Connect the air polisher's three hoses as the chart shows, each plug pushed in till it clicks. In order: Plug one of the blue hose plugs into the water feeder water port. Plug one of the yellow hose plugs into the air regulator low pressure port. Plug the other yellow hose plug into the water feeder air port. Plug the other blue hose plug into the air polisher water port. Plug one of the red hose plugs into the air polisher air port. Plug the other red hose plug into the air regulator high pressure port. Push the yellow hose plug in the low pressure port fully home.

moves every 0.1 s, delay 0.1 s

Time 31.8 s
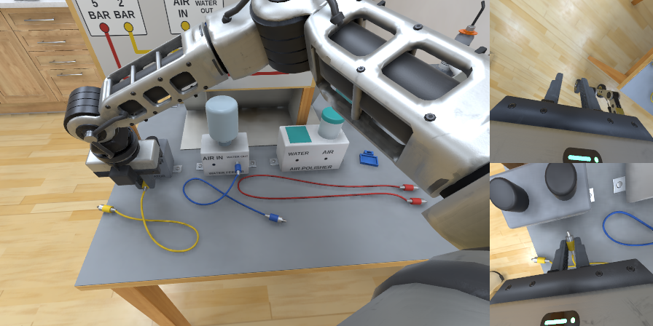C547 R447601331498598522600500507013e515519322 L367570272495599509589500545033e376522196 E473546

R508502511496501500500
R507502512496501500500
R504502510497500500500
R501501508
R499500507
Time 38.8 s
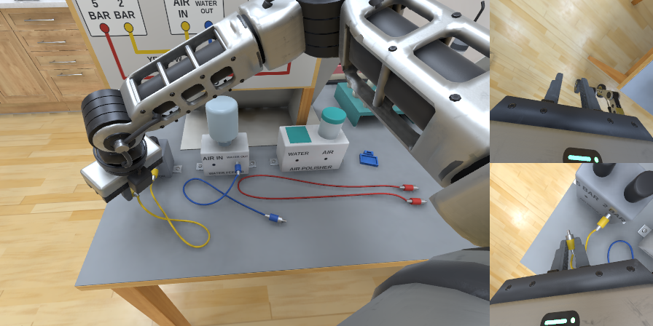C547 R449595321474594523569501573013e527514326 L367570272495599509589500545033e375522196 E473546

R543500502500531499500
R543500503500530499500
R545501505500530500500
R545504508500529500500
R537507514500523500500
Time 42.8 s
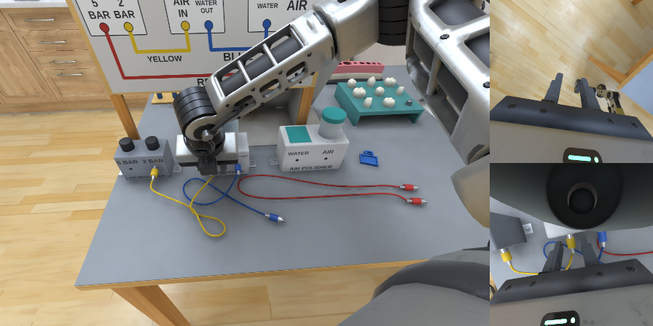C547 R483599340498594534600500506033e547514329 L367570272495600509589500545033e376522195 E473546

R507481485499509500500
R515484482498521500500
R519490482498529500500
R519495484498532500500
R518499487498533500500
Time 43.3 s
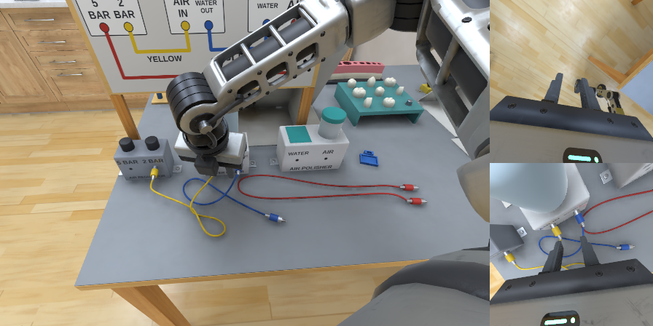C547 R491592331511595530594500466033e549510328 L367570272495599509589500545033e375522196 E473546

R517502488498533501500
R517503489499533501500e502499500
R517503490499533501500
R515503490499532502500
R515503490499532502500
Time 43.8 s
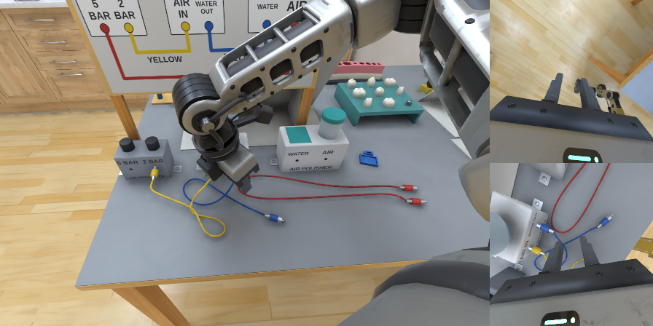C547 R500594325523596516556500417033e552511328 L367570272495599509589500545033e376522196 E473546

R516503490499532502500
R516504489499533502500
R517506489499533502500
R518506489499532502500e520504498
R517506489500529502500e519502497
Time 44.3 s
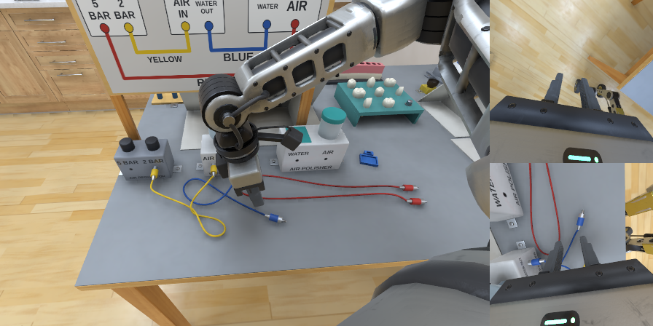C547 R509596318524597499497500400033e561514328 L367570272495599509589500545033e376522196 E473546

R515506490500524501500
R512506492500518501500
R510506494500513501500
R507504496500509500500
R505503497500505500500
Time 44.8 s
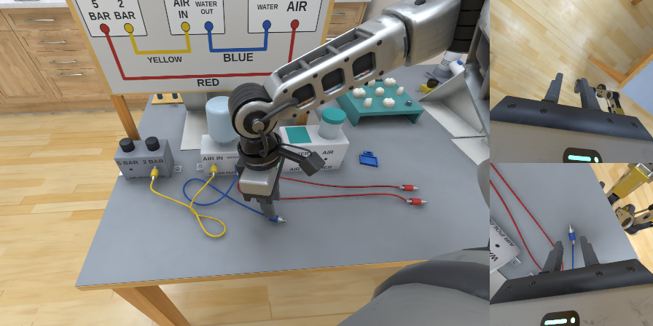C547 R515599314521598492465500406033e569516327 L367571272495599509589500545033e375522196 E473546

R503502498500502500500
R502501499500501500500
hold
hold
hold
R500508500500499500491
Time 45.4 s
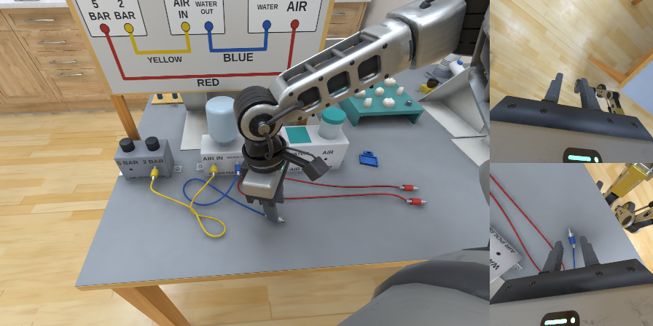C547 R516600314520598492463500407033e570516326 L367571272495599509589500545033e376522196 E473546

R499516500
R500520500500499500500
R500519500501498500500
R500513500
R500507500
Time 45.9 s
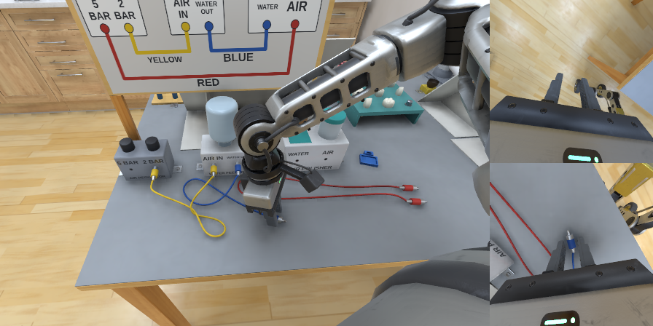C547 R516609314521598493465500406024e567521328 L367571272495599509589500545033e375522196 E473546

R500504500
R500502500500500500476
hold
hold
hold
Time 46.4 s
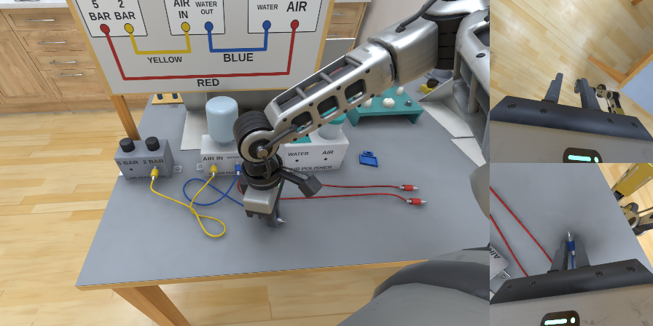C547 R516610313521598493466500406013e567522328 L367571272495599509589500545033e376522196 E473546

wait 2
R501491502500496500500
R501480502500491500500
R502476502500482500500e504484496
R504479504500473500500e504484496
R507484507500469500500
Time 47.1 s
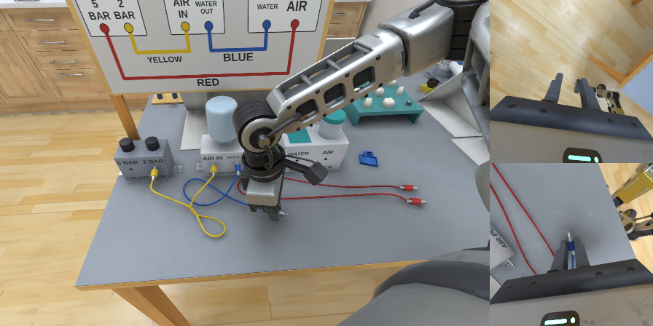C547 R517601314521598497486500401013e569515326 L367570272495600509589500545033e375522196 E473546

R508489508500468500500
R509493509500468499500
R509495509500468499500e518505495
R510497510500469500500e521508493
R511498510500469500500
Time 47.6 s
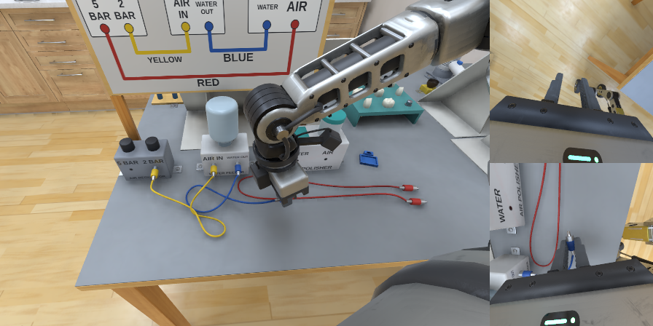C547 R522597319520598510545500411013e578516323 L367570272495600509589500545033e376522196 E473546

R510499510500468500500e521507491
R509500510500468500500e525512489
R509501511500468499500
R509501512500468499500
R508502513500468500500e524511485
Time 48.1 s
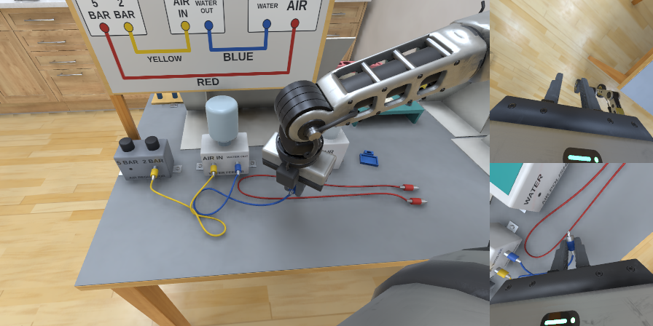C547 R527596325511597519588500453013e591520317 L367570272495600509589500545033e375522196 E473546

R508504514500469500500e524514484
R506505514500474500500e518509487
R503505513500480500500e510504492
R501505512501486500500
R501506510501490500500
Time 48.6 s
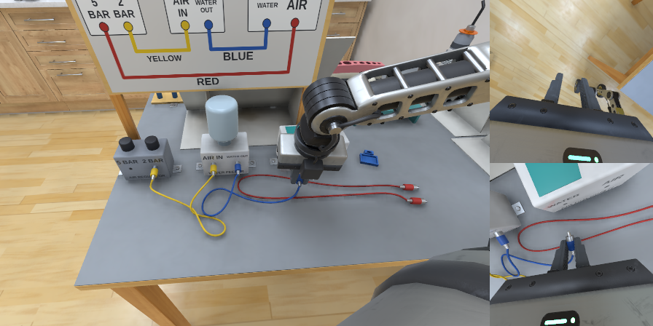C547 R530599332500598522600500499013e599525311 L367570272495599509589500545033e376522196 E473546

R500505508500495500500
R499503506
hold
R500501501
hold
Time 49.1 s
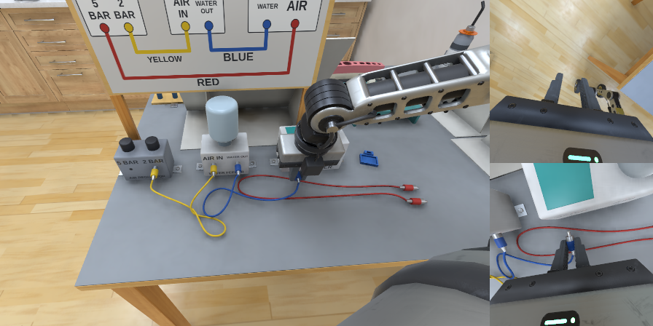C547 R530601336499597522600500505013e598525311 L367570272495599509589500545033e376522196 E473546

hold
hold
R504500505499500500500
R507500510
R506500511
R503499510
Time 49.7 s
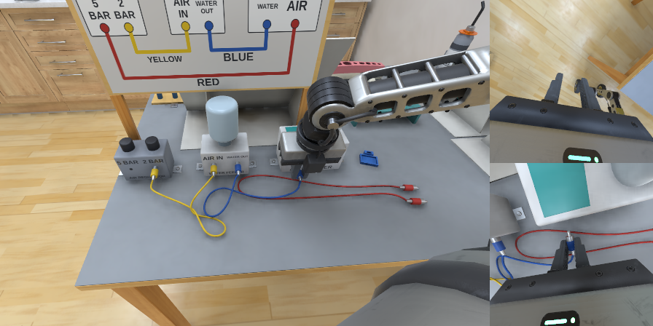C547 R532601338499598521600500505013e600525310 L367570272495599509589500545033e375522196 E473546

R501499508
R500500507
R500500508
R499500509
R499499512
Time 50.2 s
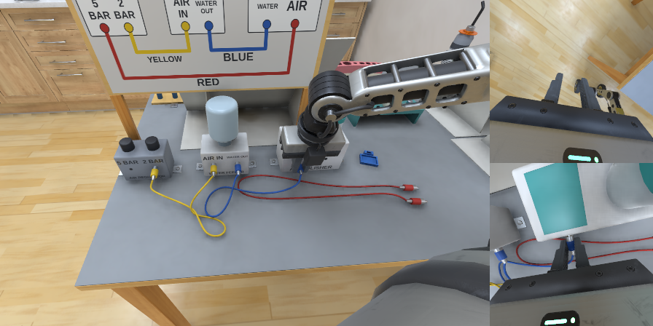C547 R533601342499598521600500506013e599525311 L367570272495599509589500545033e376522196 E473546

R499499515501500500500
R499500515
hold
R500500506
R500500501
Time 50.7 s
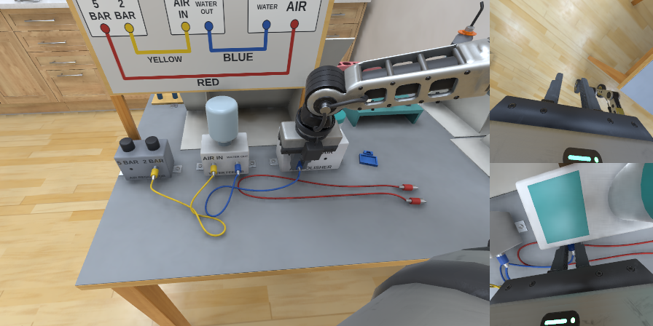C546 R532601345499598519600500506013e598525312 L367570272495599509589500545033e375522196 E473546

R500499499
R500499498
R500499498
hold
hold
